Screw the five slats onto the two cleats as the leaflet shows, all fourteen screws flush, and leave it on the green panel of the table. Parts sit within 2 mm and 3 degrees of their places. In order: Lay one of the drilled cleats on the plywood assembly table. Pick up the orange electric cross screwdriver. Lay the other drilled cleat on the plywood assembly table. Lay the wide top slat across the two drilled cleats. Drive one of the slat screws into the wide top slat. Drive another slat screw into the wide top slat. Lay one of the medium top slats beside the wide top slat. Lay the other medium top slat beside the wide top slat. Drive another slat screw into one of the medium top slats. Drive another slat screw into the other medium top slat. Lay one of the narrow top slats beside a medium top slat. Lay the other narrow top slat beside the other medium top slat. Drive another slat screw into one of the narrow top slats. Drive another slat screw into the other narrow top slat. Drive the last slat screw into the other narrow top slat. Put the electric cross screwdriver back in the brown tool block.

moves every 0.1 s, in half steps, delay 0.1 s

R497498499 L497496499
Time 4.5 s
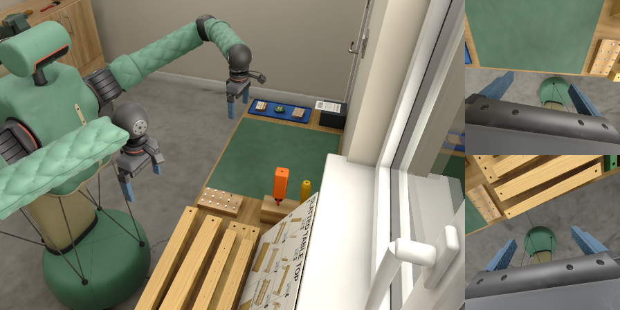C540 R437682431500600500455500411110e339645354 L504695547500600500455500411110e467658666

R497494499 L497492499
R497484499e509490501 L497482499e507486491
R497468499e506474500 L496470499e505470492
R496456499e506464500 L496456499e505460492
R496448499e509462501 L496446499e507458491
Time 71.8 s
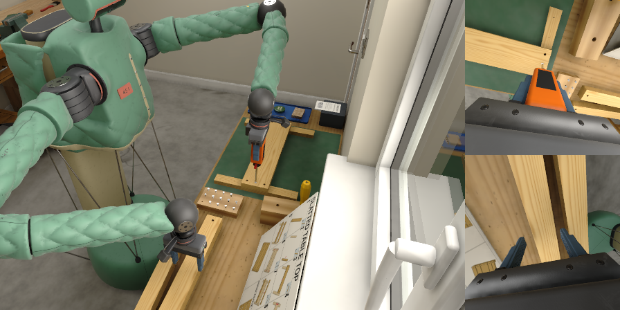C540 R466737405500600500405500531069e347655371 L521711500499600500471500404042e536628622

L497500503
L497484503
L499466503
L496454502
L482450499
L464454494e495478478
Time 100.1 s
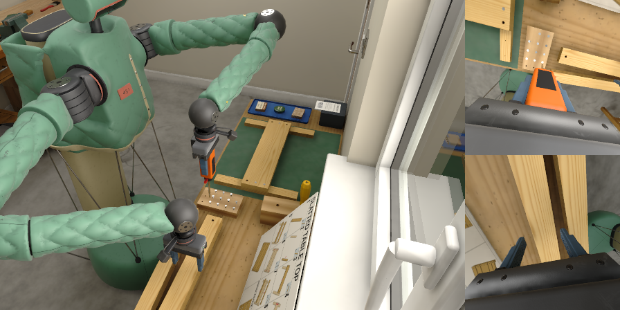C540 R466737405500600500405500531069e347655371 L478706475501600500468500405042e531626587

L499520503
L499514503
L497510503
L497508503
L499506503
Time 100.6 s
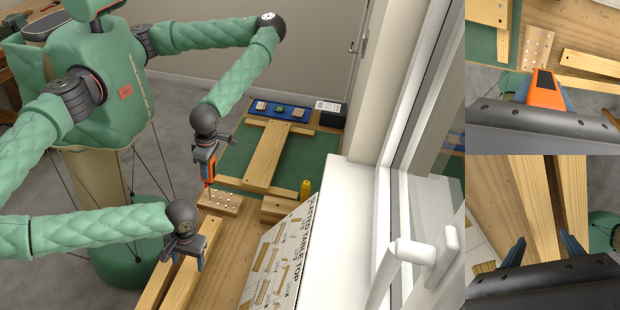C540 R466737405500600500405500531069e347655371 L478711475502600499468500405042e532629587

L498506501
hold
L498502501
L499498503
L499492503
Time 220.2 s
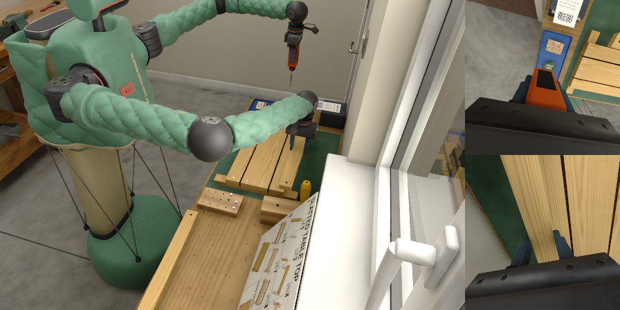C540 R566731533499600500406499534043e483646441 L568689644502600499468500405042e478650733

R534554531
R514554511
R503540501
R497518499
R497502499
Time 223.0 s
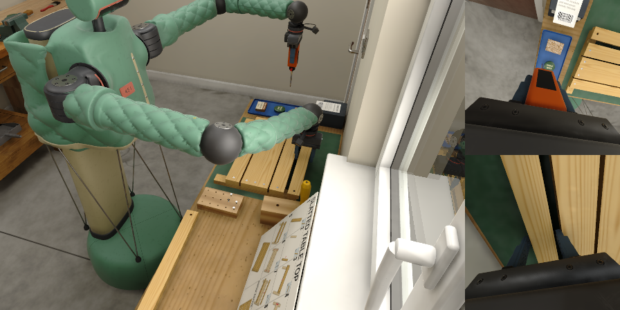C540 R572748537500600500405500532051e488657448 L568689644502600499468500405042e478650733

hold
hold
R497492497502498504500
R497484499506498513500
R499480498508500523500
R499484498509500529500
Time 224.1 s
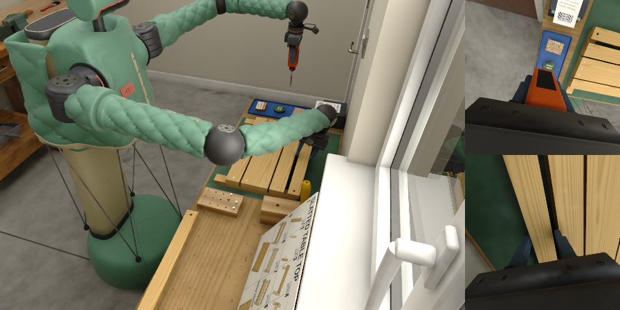C540 R571745537476597508408475530048e489661452 L568689644502600499468500405042e478650733

R487498501
R492498501
hold
R496496500
R496496500
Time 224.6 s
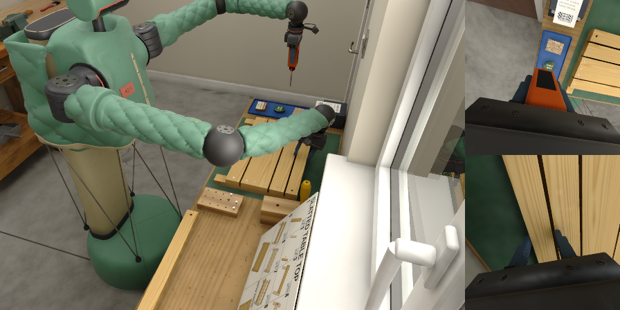C540 R569745538476597508408475530048e489662451 L568689644502600499468500405042e478650733

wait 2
R499492498
R501486497
R501468497
R499450498e506480513
R497436497
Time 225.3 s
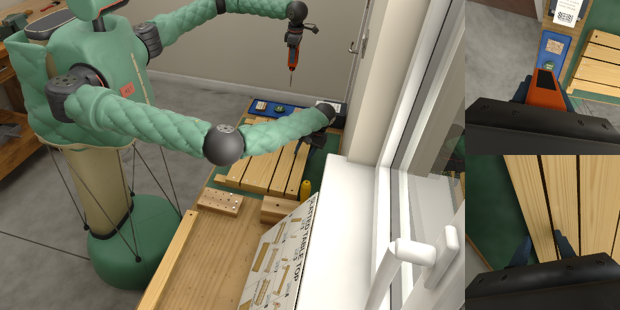C540 R569742538476597508408475530048e489660451 L568689644502600499468500405042e478650733

R487434490500500500509
R468448468499500498500
R450462446498500496500
R431482428498500496500
R424490422498500496500
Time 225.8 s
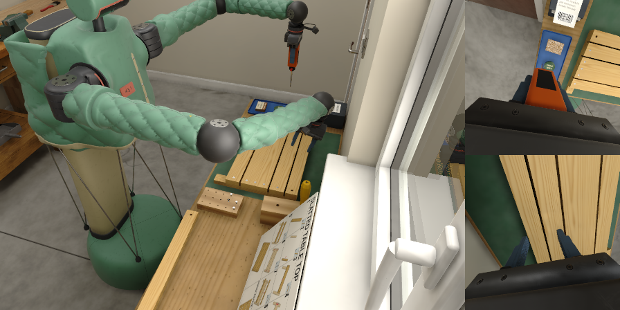C540 R564729532478597508408476530057e484651442 L568689644502600499468500405042e478650733

R420496419498498496500e450492422
R422498423e447494425
R421498421499500498500e442498425
R420498419498500496500e439500427
R420498419498498496500e436498430
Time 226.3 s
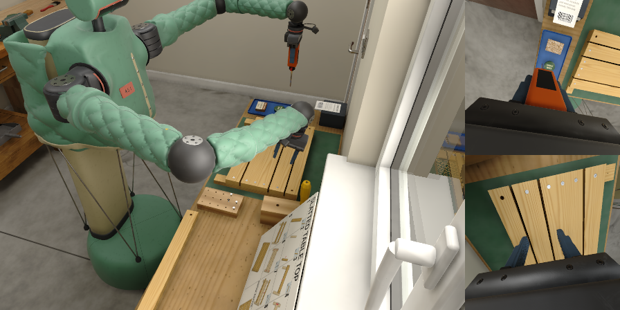C540 R544728512481598506407480530057e469647418 L568689644502600499468500405042e478650733

R424496422500498496500e433498433
R424496422498500496500e430498435
R421498421498500496500e427498439
R421498421498500496500
R423498420498500496500
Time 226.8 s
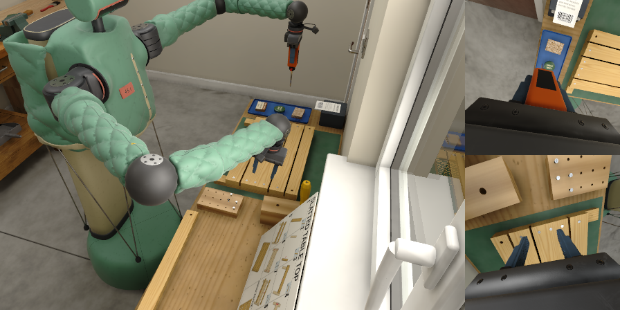C540 R524728491485599505406485529057e447645398 L568689644502600499468500405042e478650733

R421498421498498496500
R421498421498498496500
R424498422e408502451
R424498422498500496500e406502456
R423498420e401506459
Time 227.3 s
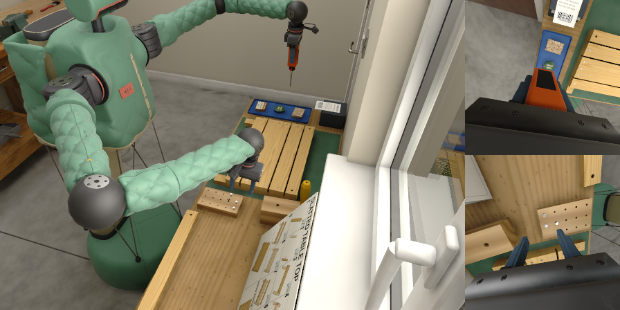C540 R504728471489599504405489528057e421646382 L568689644502600499468500405042e478650733

R420500419498500496500e393510462
R421500421498498496500e394512468
R424498422498498496500e388516471
R423496420498500496500e387512478
R421498421498500496500e386514485
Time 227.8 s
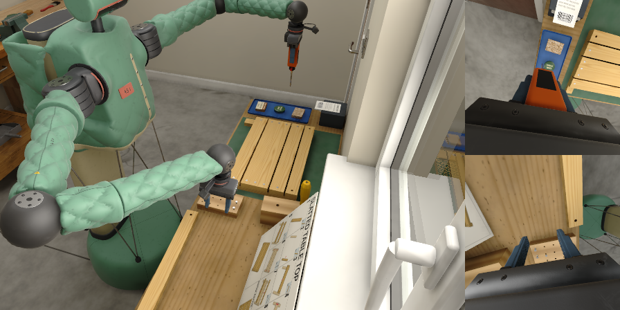C540 R484728450493600502404493528057e390648372 L568689644502600499468500405042e478650733

R420498419498500496500e379518488 Le510500493
R422498423498498496500e382522496
R423498420498498496500e378520502 Le512490492
R423502420498500496500e378524506
R425508424498500496500
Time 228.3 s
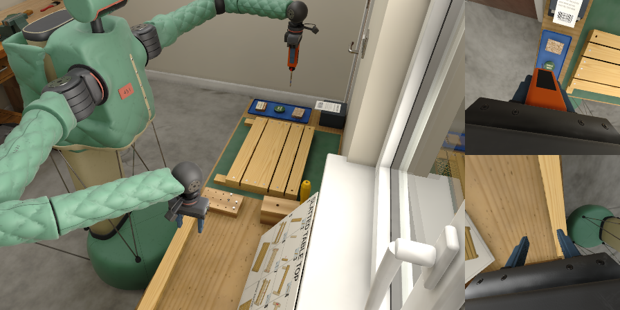C540 R464729430497600501404497527057e355653370 L568689644502600499468500405042e478651733

R430522431498500496500
R449540450
R468552468499500498500
R486550484
R493538494
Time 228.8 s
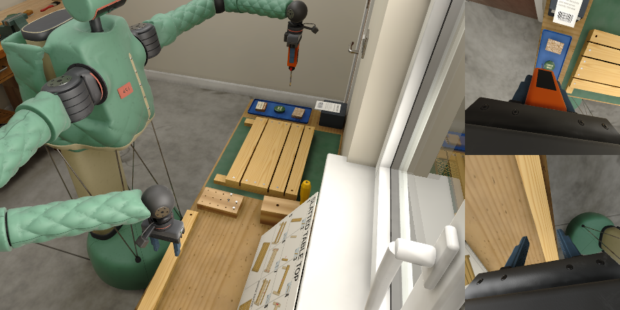C540 R449736415500600501404500527057e331658374 L568689644502600499468500405042e478650733

R498520501
R498504501
hold
hold
hold
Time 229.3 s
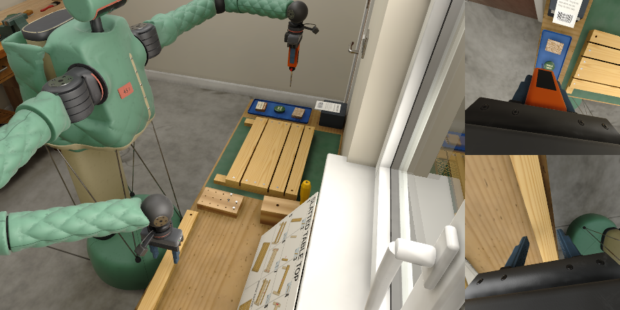C540 R448742414500600500404500527057e331659374 L568689644502600499468500405042e478650733

hold
hold
hold
R499500503
hold
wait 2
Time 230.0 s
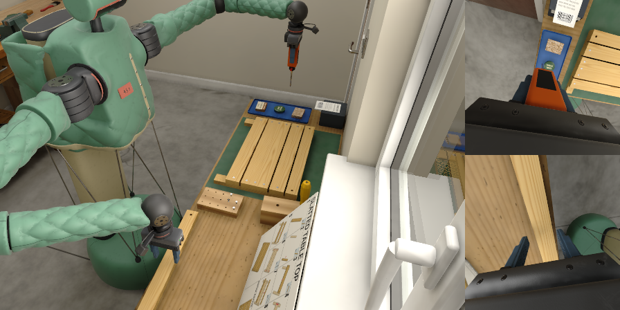C540 R448742414500600500404500527057e332659374 L568689644502600499468500405042e478650733

R497516499
R496534500
R496542500
R498534501
R498524501
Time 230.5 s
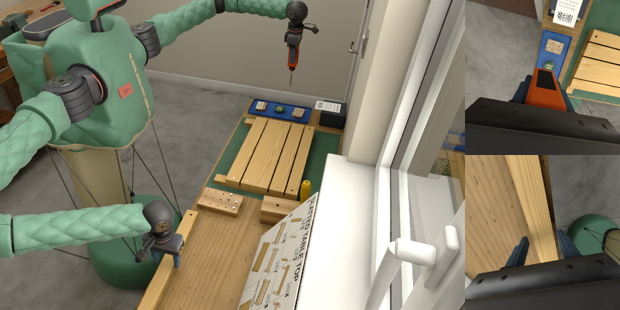C540 R448749414500600500404500527057e333659373 L568689644502600499468500405042e478650733

R498518501
hold
hold
hold
R498498501500500500460
R498498501500500500460
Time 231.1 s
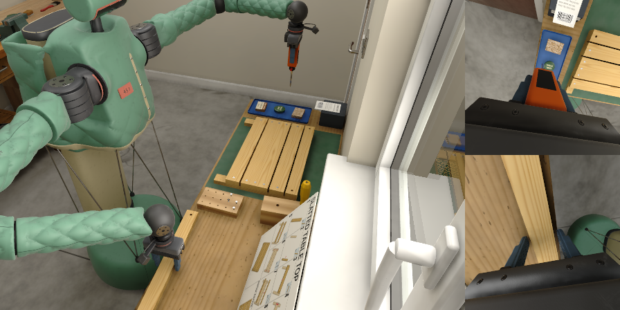C540 R448752414500600500404500527057e334659373 L568689644502600499468500405042e478650733

R498498501500500500460
R497498499500500500460
R497498499500500500490
R497498499500500500490
R498498501500500500490
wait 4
R498480501
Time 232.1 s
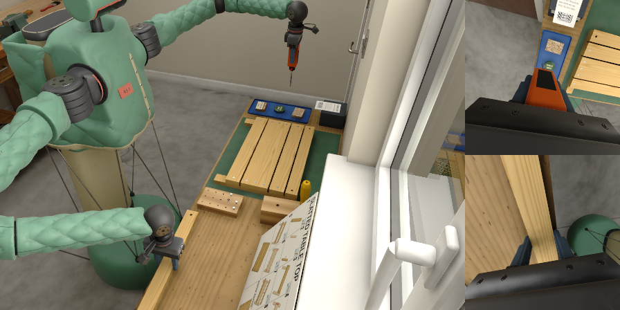C540 R448752414500600500404500527043e334659373 L568689644502600499468500405042e478650733

R497460499
R497444499
R499432503
R501420508
R506414519
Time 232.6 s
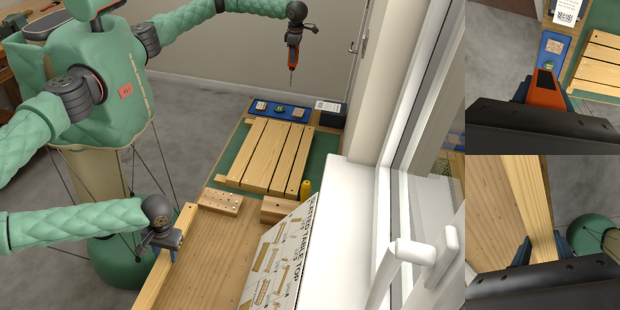C540 R448740414500600500404500527043e331659374 L568689644502600499468500405042e478650733

R515432548
R526456578e574482485 Le508500492
R534480596e602480483
R537492604500502500500e613474483
R535498607
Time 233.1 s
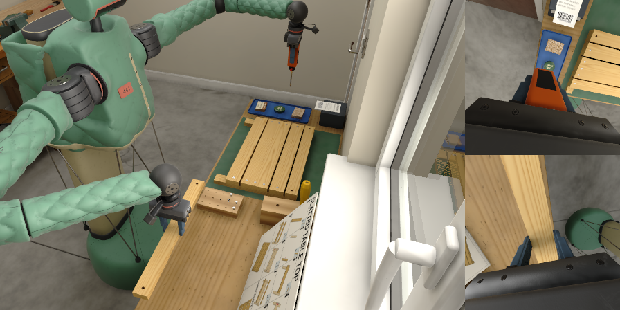C540 R455729434500600500404500528043e348654371 L568689644502600500468500405042e478650733

R534496605
R535496607
R535498607501502497500
R536498605e643480515
R536498605
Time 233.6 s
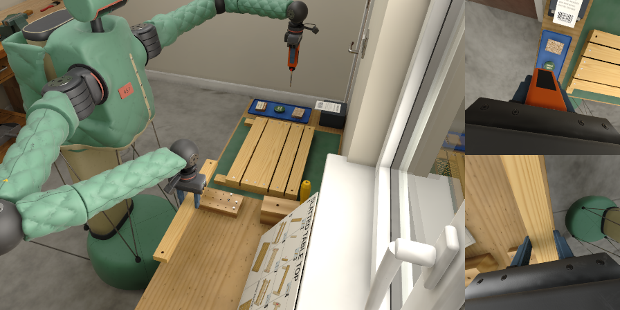C540 R464729459500600500404500529043e374651370 L568689644502600499468500405042e478650733

R535496603500500500500
R534496605
R534496605502502499500e644492548
R536496605502502499500e636492551
R535496603e633492559
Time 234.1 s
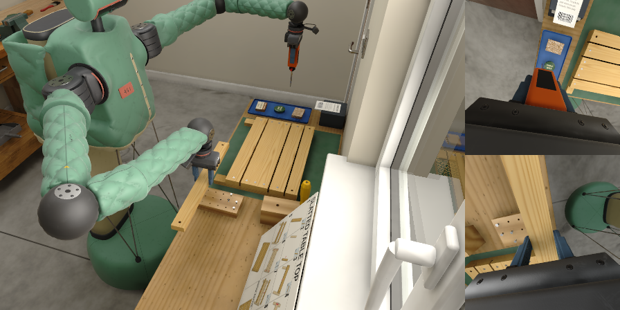C540 R474728487500600500405500531043e410647378 L568689644502600499468500405042e478650733

R533498604e627502564
R535496603502502499500e622502573
R534498605e622502582
R535496603e611504582
R534496605e606506586
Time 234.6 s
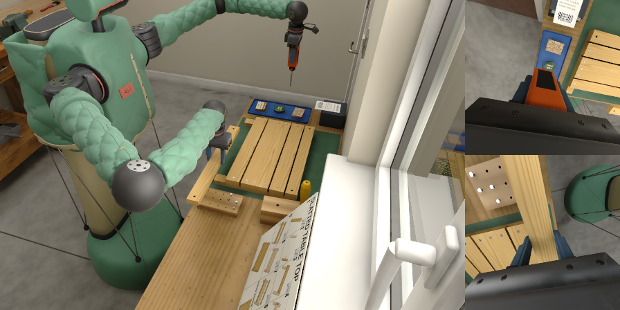C540 R484728515500600500405500532043e443646395 L568689644502600499468500405042e478650733

R535496603502502499500e597508590
R535494603e591506591
R532498602500502500500e587512597
R534498601e579512594
R534510601e574520596
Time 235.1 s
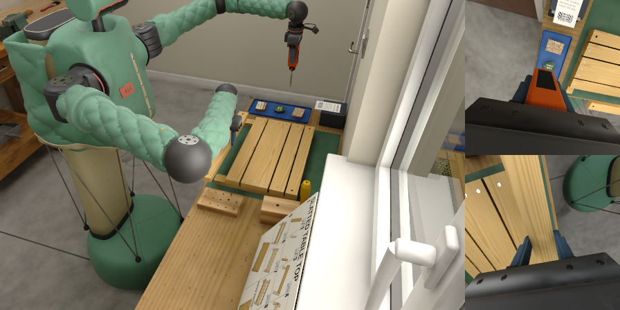C540 R494729542499600500406500533043e469646419 L568689644502600499468500405042e478650733

R530522592e563530592
R521542567501502497500e545538567
R513554540e528546544
R505550515502500499500e514538522
R499538503
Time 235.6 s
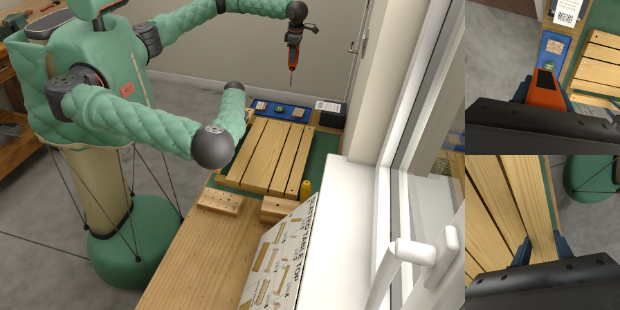C540 R500739561500600500406500534043e482653438 L568689644502600499468500405042e478650733

R497518499
R498504501
R498496501
hold
hold
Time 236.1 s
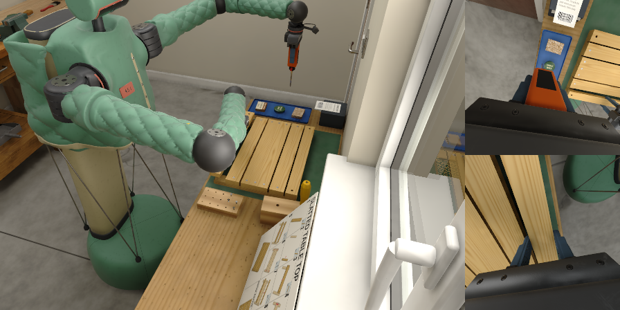C540 R500743561500600500406500534043e483656440 L568689644502600499468500405042e478650733

hold
hold
hold
R497496497
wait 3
R499506498500498500500
R499518498500494500500
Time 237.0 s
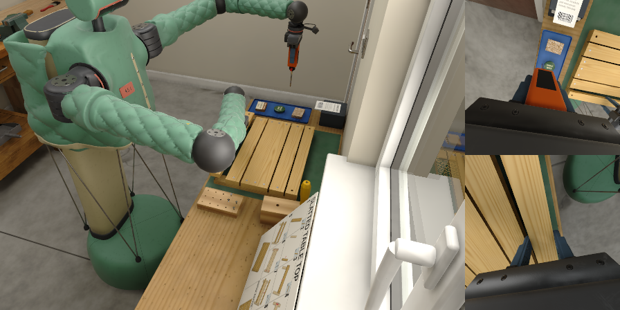C540 R500743561500600500406500534043e483656439 L568689644502600499468500405042e478650733

R499520498
R498514501
R497508499
R497506499
hold
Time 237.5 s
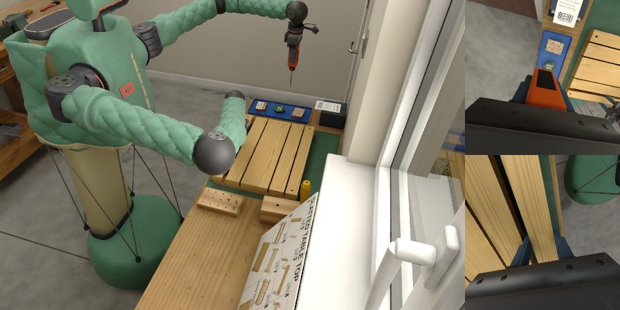C540 R500748561500600500405500531043e483659440 L568689644502600499468500405042e478650733

hold
hold
R497496499
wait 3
R497498499500500500510
R497498499500500500505
hold
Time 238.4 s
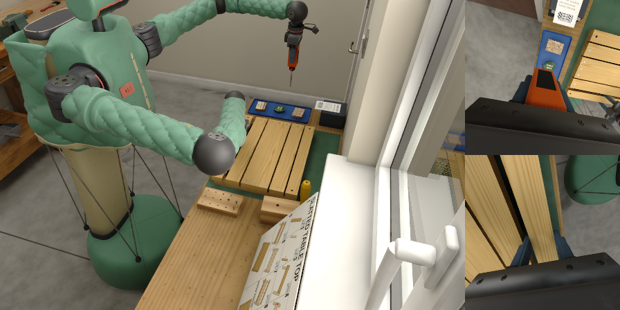C540 R500748560500600500405500531044e483659440 L568689644502600499468500405042e478650733

hold
R497494499498500496500
R497488499496500486500
R496484500495500478500
R496486500491500471500
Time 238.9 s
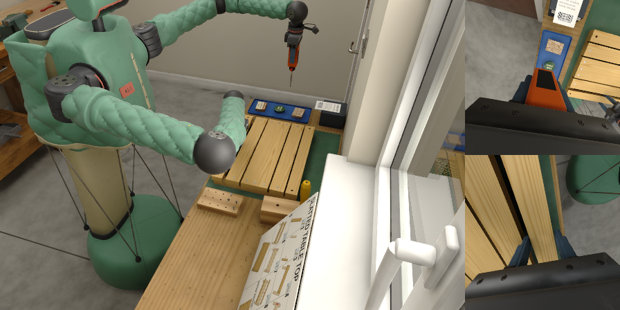C540 R500747560504600499405504531048e484658440 L568689644502600499468500405042e478650733

R497488499491500471500
R502492499493500479500
R504496498495500489500
R507496497
R508496494
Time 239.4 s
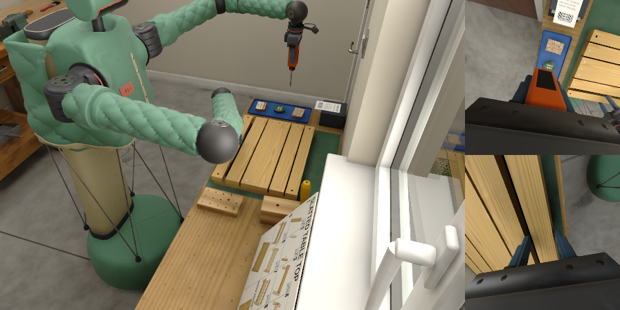C540 R501745561524597493408525530048e486653445 L568689644502600499468500405042e478650733

R508496494
R507498497
hold
hold
R497496499
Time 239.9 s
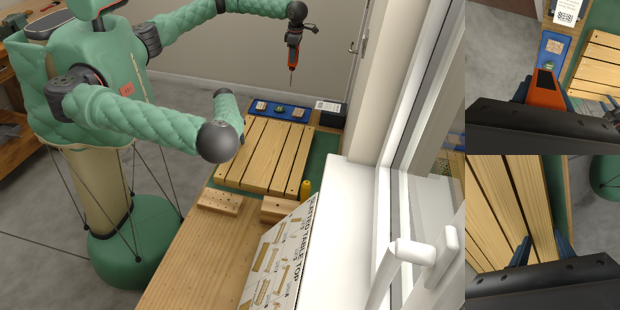C540 R503745560524597492408525530048e486653444 L568689644502600499468500405042e478650733

hold
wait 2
R496494500 L488496477
R494486501 L476498451
R493468499 L466498423
R495450498e498472501 L459500409
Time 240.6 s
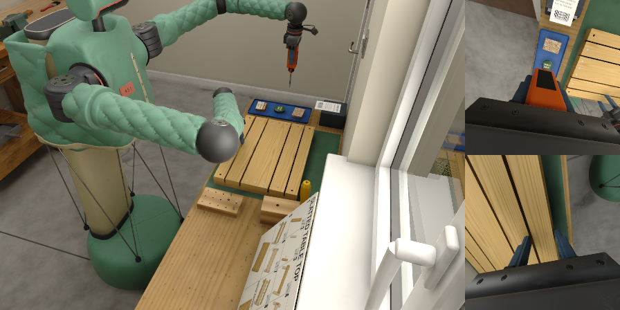C540 R502744560524597492408525530048e486652444 L566690639502600499468500405042e480650732

R496438495e496462495 L453502400e549494463
R494436487e489462485 L453502399e554488459
R486444458501500502500e474468457 L451500395e557486451
R476464427502500504500e457482429 L453502394e559496445
R471476406502500504500e441490408 L452500392e561494444
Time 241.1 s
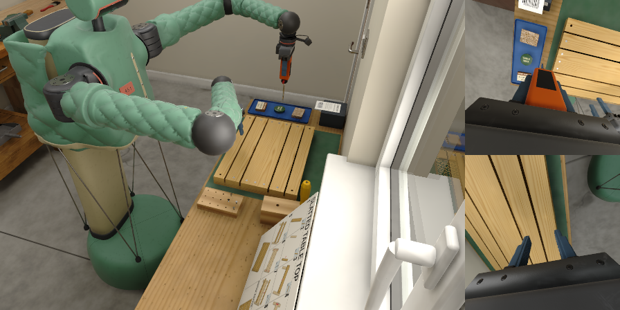C540 R501729554523597493408524530048e479641435 L554692612502600500468500405042e494647720

R467488396502500504500e433496403 L452502392e563496439
R466494395501500506500e426500404 L452502397e561494436
R469494396e420500404 L453502398e563494430
R467494396500500504500e413502407 L453502398e564492423
R466492395502500505500e405500409 L452502397e561494416
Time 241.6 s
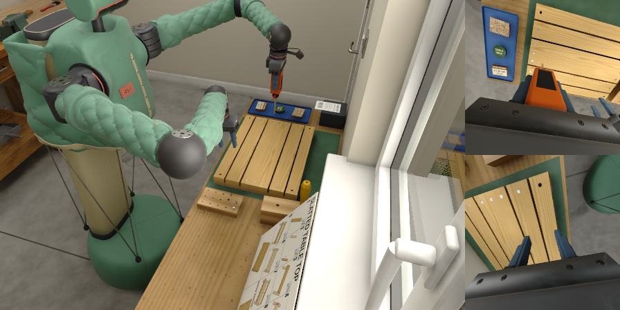C540 R494727530519598494407520530048e463640414 L543693587502600500468500405042e506645708

R466494395502500505500e400502413 L452502397e558498415
R467492392500500504500e392504415 L453500394e561496407
R468492394500500504500e391506424 L454500396e555494403
R467492396501502506500e385506429 L454502396e556496399
R467494396e382508437 L453502399e551498398
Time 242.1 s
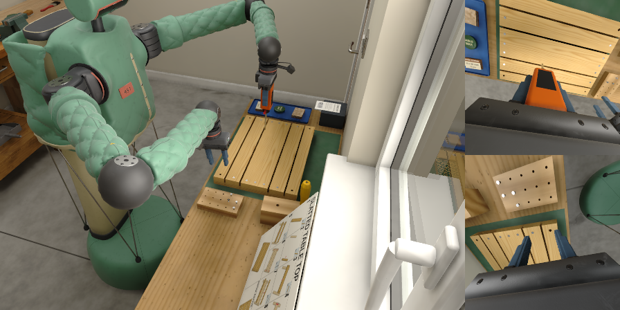C540 R485726502515599495406516530048e435639390 L531695559502600500468500405042e521642685

R466494395502500504500e375510440 L453502398e545498390
R466492395502500505500e373512447 L452502397e542500387
R468492394501500506500e378514456 L454502396e537500383
R469494396500500504500e382516465 L454502398e532500385
R469492396500500504500e380518472 L453504398e528502380
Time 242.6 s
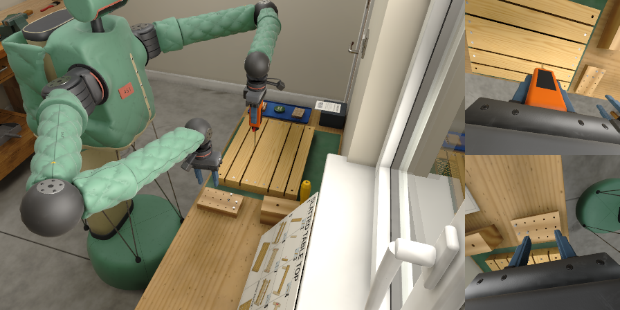C540 R477725474511599497406511531048e401641375 L519696532502600500468500405042e532641657

R467490396500500504500e385520479 L453504399e521504379
R468492398501500506500e391520485 L453504400e517502385
R468492398e396522492 L454502402
R470492397500500504500e402522496 L454502402
R468492398500500504500e408522499 L454502402
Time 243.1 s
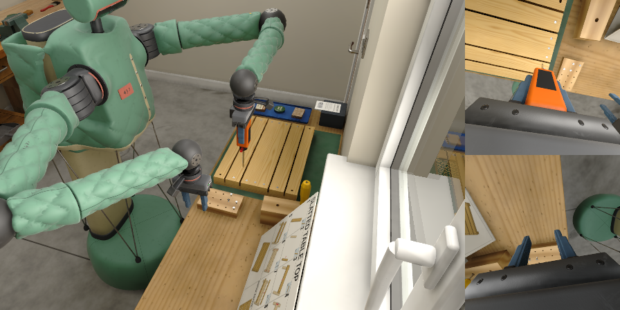C540 R469723446507600499405507531048e368647370 L507699505502600500468500405042e537639627

R470492397501500506500 L454504402
R469492400 L461504412
R469494400500500504500 L465512426
R473494414500500504500 L478518455
R477498429 L489524481
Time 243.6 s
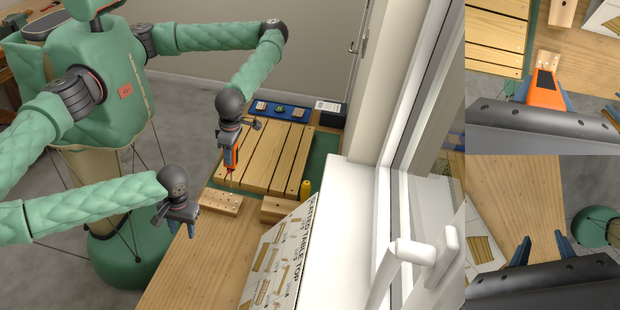C540 R461722419503600500405502531048e344653371 L496701480502600500468501405042e536640600

R485504452499500503500 L498516496
R491508469 L499504503
R493506485
R496500495
hold
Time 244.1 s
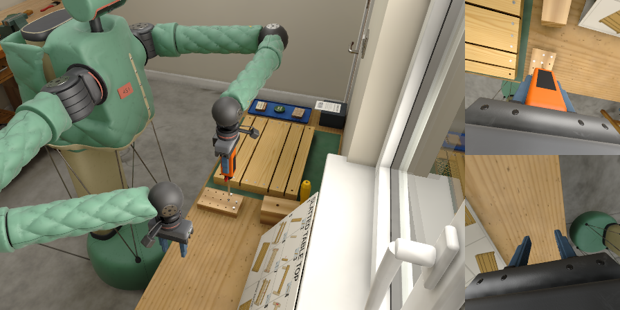C540 R457724406500600500405500531048e336655373 L495705477502600499468500405042e536643596

hold
hold
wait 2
R501496506 L500494504
L501494506
hold
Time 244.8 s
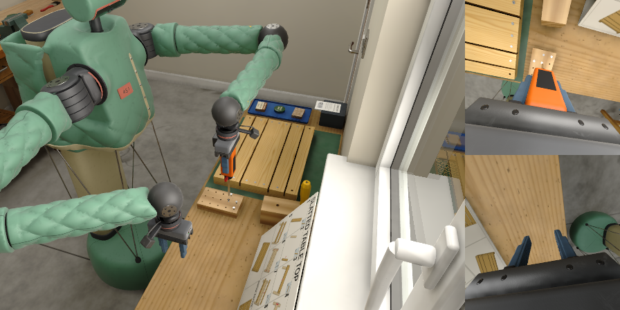C540 R457724406500600500405500531048e336655373 L495705477502600500468500405042e536643597

R499496503
hold
hold
L496504502
L495516502
L495522502
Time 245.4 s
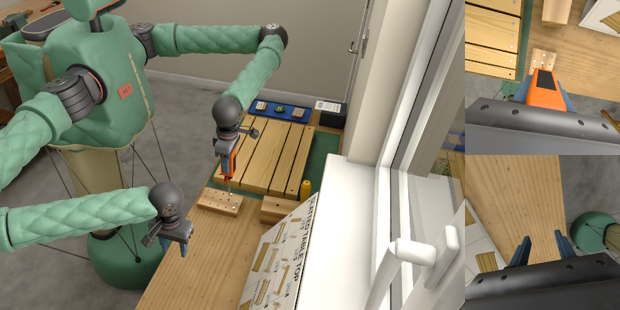C540 R457724407500600500405500531048e336655373 L495707477502600500468500405042e536643597

L497516503
L499510503
L499508503
L499506503
L497506503
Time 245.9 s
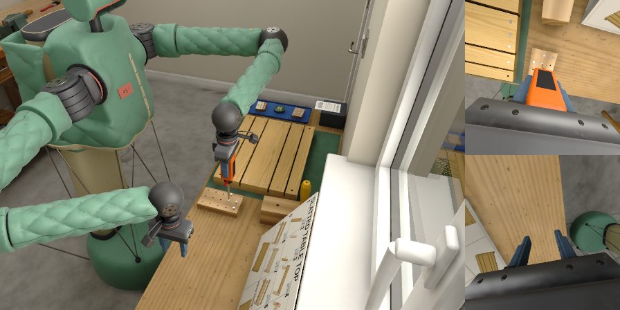C540 R457724407500600500405500531048e336655373 L495711477502600499468500405042e536646597

hold
L498506501
L498498501
L499494503
L499488503
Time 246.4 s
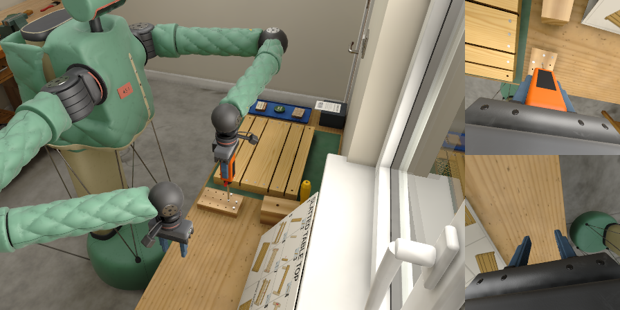C540 R457724407500600500405500531048e336655373 L494711477502600499468500405042e536647596

L499478503
L497468503e498484495
L497460503
L499456503
L499452503
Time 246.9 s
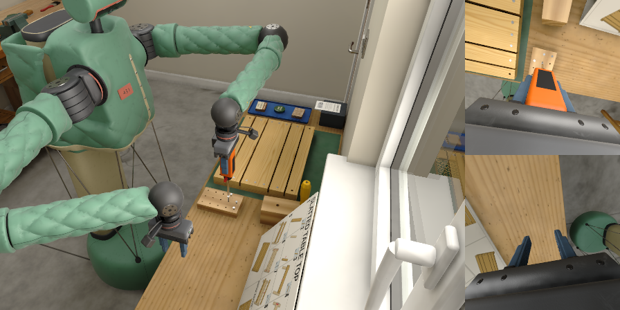C540 R457724407500600500405500531048e336656373 L494705477502600499468500405042e536643597

L506452504
L518446505
L542454510
L569472517e504496529
L596490523e506502537
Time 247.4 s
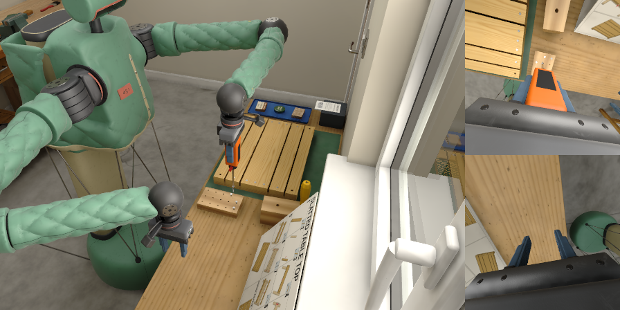C540 R457724407500600500405500531048e336656373 L501694478502600499468500405042e536638599

L605494525
L607496525
L607496524
L607496524e503514523
L607494524e502508514
